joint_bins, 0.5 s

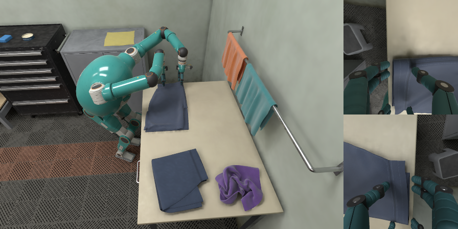R joints 138 4 -75 80 94 -98 -8, 357 201 837, 13 -11 -99, -37 92 -15, 46, tips 0 -32 145, 12 31 146, -12 31 146. L joints 130 91 -91 114 -70 77 -20, 486 254 839, 1 -16 -99, 37 -92 16, 46, tips 0 32 146, 12 -31 147, -12 -31 147. Torso joints 302. Base. Camera 791 -949 1802, -20 64 -74, 95 30 0

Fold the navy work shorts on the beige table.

122 127 124 131 123 132 130 94 128 128 128 128 128 128 128 128 128 121 125 126 130 122 121 131 92 128 128 128 128 128 128 128 128 128 128 128 128 128
